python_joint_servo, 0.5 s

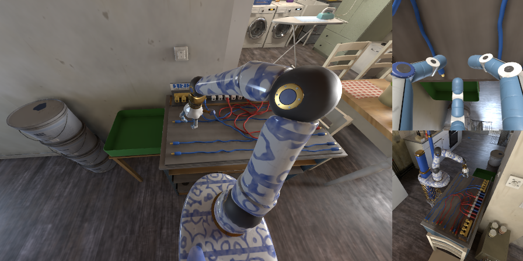R joints 35 20 59 114 -18 44 -106, 478 143 116, 18 15 -97, -75 66 -3, 35, tips 0 -26 147, 22 13 146, -22 13 146. Torso joints 495. Base. Head -4 53. Camera 14 146 651, 60 -4 -80, -7 -100 0
arm.servo_j([0.605, 0.349, 1.037, 1.983, -0.320, 0.773, -1.844])
arm.gripper.move(0.035)
arm.move_thumb(0.000, -0.026, 0.147)
arm.move_index(0.022, 0.013, 0.146)
arm.move_middle(-0.022, 0.013, 0.146)
torso.move(0.495)
base.move(0.000, 0.000, 0.000)
head.move(-0.070, 0.925)

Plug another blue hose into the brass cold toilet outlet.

arm.servo_j([0.803, 0.466, 1.374, 2.077, -0.366, 0.853, -2.443])
arm.move_thumb(0.000, -0.025, 0.146)
arm.move_index(0.021, 0.012, 0.146)
arm.move_middle(-0.022, 0.013, 0.147)
